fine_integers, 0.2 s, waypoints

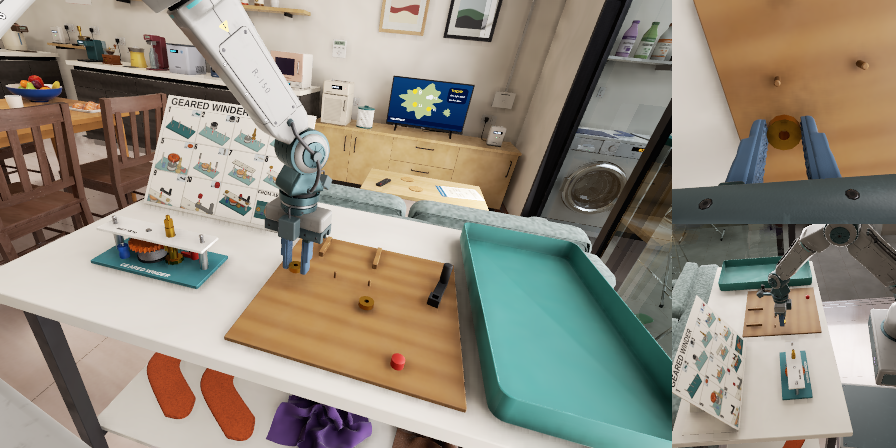R 554 -72 44, 0 0 -100, 6 -100 0, 27. Camera 100 -329 406, 82 33 -46, 42 -90 10
55379,-7192,4373,-31387,-897,29,2675

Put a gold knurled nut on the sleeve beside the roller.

56331,-2695,5933,-30577,-7274,32,1575
